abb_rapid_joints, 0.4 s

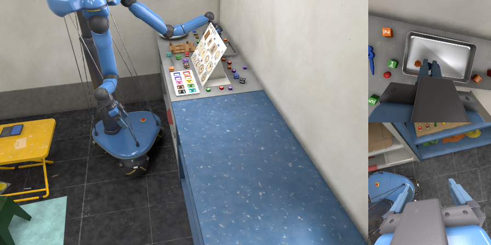R joints 73 -7 120 28 -112 -84, 259 -463 773, 40 16 -90, 38 -93 0, 94. L joints 29 38 70 2 -82 -5, 664 526 848, 40 17 -90, 40 -92 0, 11. Torso joints 586. Base. Camera 972 -1713 1884, -21 74 -63, 97 24 -4
T_ROB_R: MoveAbsJ [72.7,-7.3,120.1,28.1,-112.4,-83.9], vmax, fine, tool0;
T_ROB_R: g_MoveTo 94.0;
T_ROB_L: MoveAbsJ [28.8,37.8,70.2,2.4,-82.4,-5.1], vmax, fine, tool0;
T_ROB_L: g_MoveTo 11.1;
Set_torso [585.8];
Set_base [0.0,0.0,0.0];

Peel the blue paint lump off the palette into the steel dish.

T_ROB_L: MoveAbsJ [28.6,42.5,55.0,2.4,-71.4,-5.4], vmax, fine, tool0;
T_ROB_L: g_MoveTo 0.3;
